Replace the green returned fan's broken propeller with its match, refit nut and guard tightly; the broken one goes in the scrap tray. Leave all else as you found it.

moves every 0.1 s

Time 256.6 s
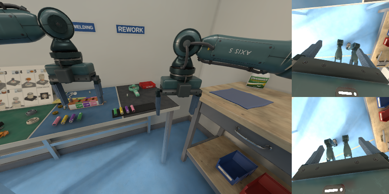C528 R525554319500600500600500503110e593511291 L444543320501600500600499504110e392502269 E498527

hold
R500497500 L500497500
R500491500e500491500 L500491500e500491500
R500482500e500482500 L500482500e500482500
R500475500e500476500 L500475500e500476500
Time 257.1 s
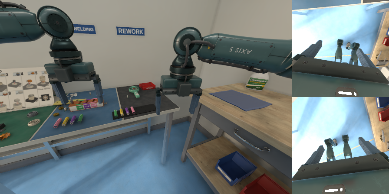C528 R525553319500600500600500503110e593512291 L444543320501600500600499504110e392503269 E498527

R500473500e499476500 L500473500e501476500
R500475500e499477500 L500475500e501477500
R500478500e500478500 L500478500e500478500
R500483500e501479500 L500483500e499479500
R500490500e501486501 L500490500e498485500
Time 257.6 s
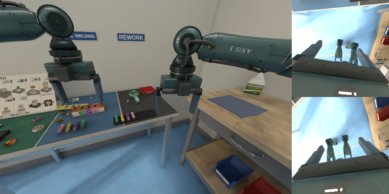C528 R525553319500600500600500503110e593512291 L444543320501600500600499504110e392502269 E498527

Re501495501
hold
hold
hold
hold
R500500500 B502502498
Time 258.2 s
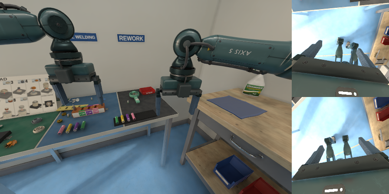C528 R525554319500600500600500503110e593512291 L444543320501600500600499504110e392502269 E498527

L500500500 B507505493
B515511486
B523516479
B529521472
B535524467
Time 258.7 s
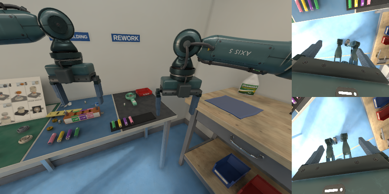C528 R525554319500600500600500503110e594512291 L444543320501600500600499504110e392502266 E498527

B540528462
B545531458
B549533454
B552534451
B553535450
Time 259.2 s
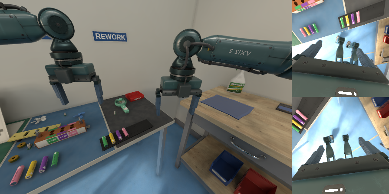C528 R525554319500600500600500503110e594512290 L444543320501600500600499504110e393502265 E498527

B553536450
B553536451
B551534452
B549533454
B545530458
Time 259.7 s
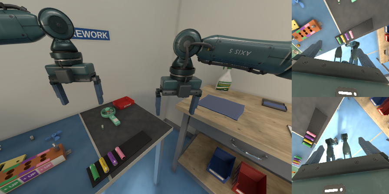C528 R525554319500600500600500503110e594512290 L444544320501600500600499504110e393502265 E498527

B540528462
B534524467
B528520472
B522515479
B515511486
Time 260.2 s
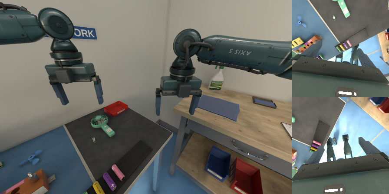C528 R525554319500600500600500503110e594512291 L444544320501600500600499504110e392502268 E498527

B508506493
hold
hold
hold
hold
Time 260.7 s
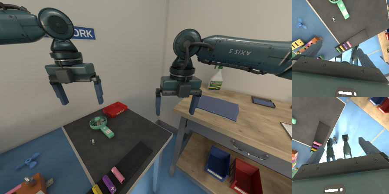C528 R525554319500600500600500503110e593512291 L444543320501600500600499504110e392502269 E498527

hold
E510503
E534509
E568518
E601526
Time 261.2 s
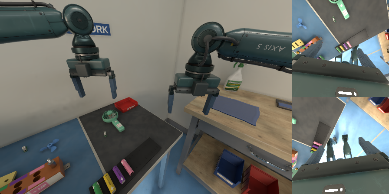C529 R535553316500600500600500492110e600511280 L455543326501600500600499493110e397501281 E504529

E622531
E626532
E613529
E583522
hold
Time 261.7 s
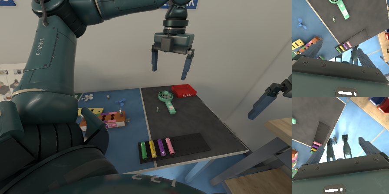C539 R581549278500600500576500435110e613507212 L522539333501600500577499436110e449497331 E540538

hold
hold
hold
hold
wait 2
R494507515503496499482 L504509508500505500460
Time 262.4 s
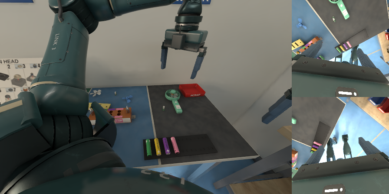C539 R583549275500600500574500432110e612507207 L527539333501600500573499432110e453497333 E542539

R487515530507491498500 L508518517500511500460
R481522542509487497500 L510526526500515500460
R479524547510486496500 L511528529500517500460
R478524549511486496500e489507534 L513530530500518500466
R478524550511486497500e488508533 L513530530500518500500
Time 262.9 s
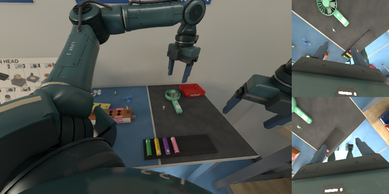C539 R573561298504598517587505451092e609510222 L533552346500600499551499414068e458504338 E542539

R478524550511485497500 L513530530500518500500
R478524550512485496500 L513530530500518500500
R478524550512485496500 L513530530501518500500e517514505
R478524550512485497500 L513530530501518500500
R478524550511485497500 L513530529501518500500
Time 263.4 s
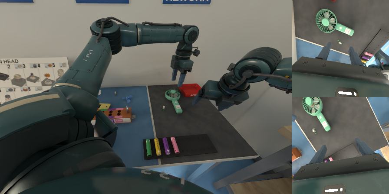C539 R562573324503593537597506478092e602518239 L540568362500600500521500402056e467512341 E542539

R477524550511486496500 L513530529500518500500
R477523550512486496500 L513529529500518500500
R478523549512486496500 L512529529500518500500
R481521544511487497500 L511526526500516500500
R483517536509489497500 L509522521501513499500
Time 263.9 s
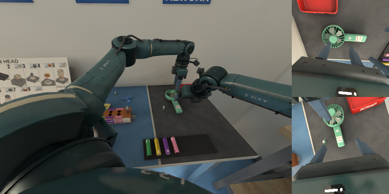C539 R551585348497584554600501503092e590530253 L546583377499600499490499400056e480524342 E542539

R490510522506493498500 L506512512501507499500
L502504505
hold
hold
hold
hold
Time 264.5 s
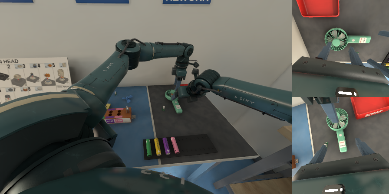C539 R549587352496582557600500507092e587533256 L547585379500600500486500401056e482526342 E542539

hold
R500510506500500500470 L498507504500501500492
R499522513 L496515508e503505501
R498533518 L495520510
R499535518 L496517509
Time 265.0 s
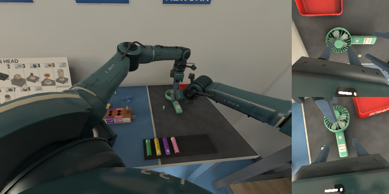C539 R549596357496583556600500507068e583538259 L546590382500600500486500401048e483528342 E542539

R500530513500501500500 L497510506
R500523508
R499517504 L500500500
R500514503
R500508502
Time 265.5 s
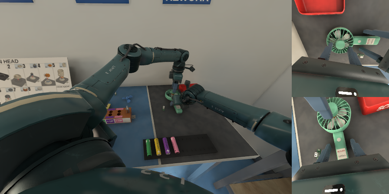C539 R549606361497583556600500506062e578546262 L545592383500600500486500401048e483530343 E542539

hold
hold
R500500499500500500460
R500500500500500500460
R500500500500500500460
R500500500500500500460
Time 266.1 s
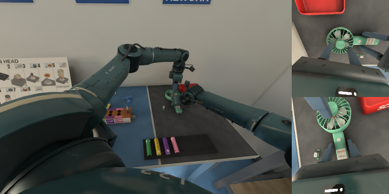C539 R548607361497582556600500506041e577546262 L545592383500600500486500401048e483530343 E542539

R500500500500500500460
hold
hold
hold
R500504500 L501506501
R500508500 L501512501
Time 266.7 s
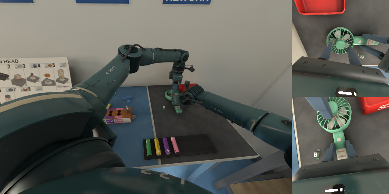C539 R548607361496582556600500507033e577546262 L545594383500600500486500401048e483530343 E542539

R500513500 L501515500
R500516500 L501513500
R500517500 L501508501
hold
hold
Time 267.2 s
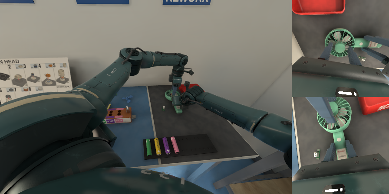C539 R549607362496582558600500507033e578547262 L546597384500600500486500401048e484533343 E542539

L500502501500500500460
L500501502500500500460
L500501502499500501460
L501502502499500501461
L501502500
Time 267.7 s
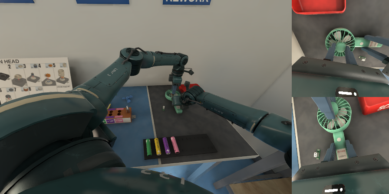C539 R549607362496582558600500507033e578547262 L546597384500600500486500401030e484533343 E542539

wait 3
L501500500
L501497500
L501494500
L501490500
L501487500
L502484500
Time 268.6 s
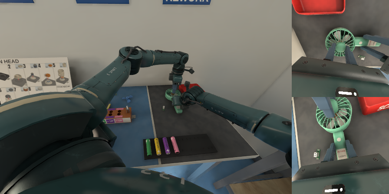C539 R549607362496581558600500507033e578547262 L546594384500600500486500401030e484532343 E542539

L501494502
L501497502
hold
hold
hold
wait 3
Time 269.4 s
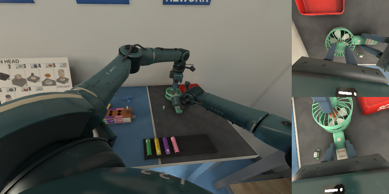C539 R549607362496581558600500507033e578547262 L546591383500600500486500401030e484530343 E542539

hold
L501503503
L501504503
hold
hold
L500500502
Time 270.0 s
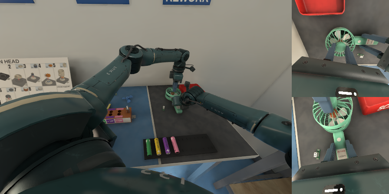C539 R549607362496581558600500507033e578547262 L546592384500600500486500401030e484531343 E542539

R500515500 L494493503500505500500
R500512500 L487486505500511500500
R500510500 L477487507499516500500e477488504
R500508500 L470494508499518500500
R500507500 L463499509499519500500
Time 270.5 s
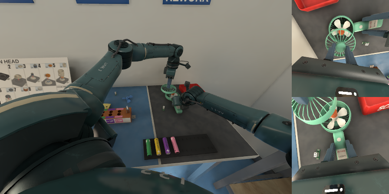C539 R548607361496581558600500507033e578547262 L535587386500600500463500407030e475527345 E542539

L458501509500520500500
L456501509500520500500
L458502508499520500500
L462506508499520501500e469501499
L469511507500519501500e476502499
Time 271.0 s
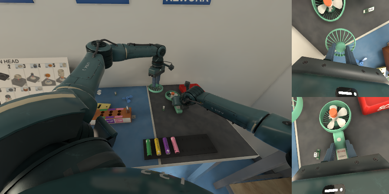C539 R549607361496581558600500507033e578547262 L514588390500600500432500427030e455527346 E542539

L478522505500519500500e483508500
L487532503499519500500e491513501
L494532502499515500500e497512501
L499525501500510500500
L500518500
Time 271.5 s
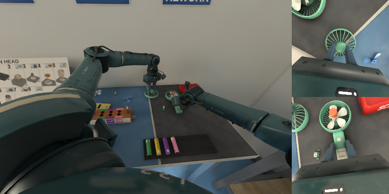C539 R549607361496581558600500507033e578547262 L509601391500600500415500447030e451532346 E542539

L501513500500502500514
L500508501
hold
hold
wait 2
L502488501
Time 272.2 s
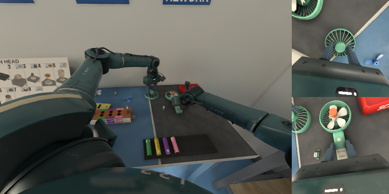C539 R549607361496581558600500506033e578547262 L509603391500600500415500448044e451534347 E542539

L506475501500501500492
L522472498500502500500
L537482494500502500500
L548492491500502500500e540495501
L550498491500502501500e545497498
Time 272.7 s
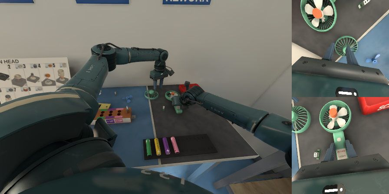C539 R548607361496582558600500506033e578547262 L522593388500600500413500450036e461530347 E542539

L551501491500502500500e547500496
L549503491500502500500
L540508493500502500500
L530512495500502500500
L516510498
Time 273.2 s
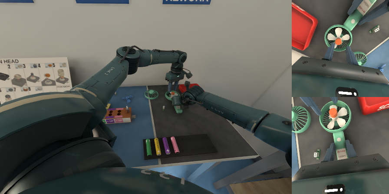C539 R548607361496582558600500506033e578546262 L544595384499600500412499453036e483533343 E542539

hold
L501501501
hold
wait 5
L499500500
hold
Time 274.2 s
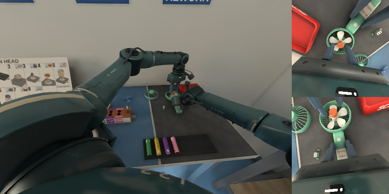C539 R549607361496582558600500507033e578546262 L546596384500600500411500454036e484533343 E542539

hold
hold
L500506501
L500511501
L500513500
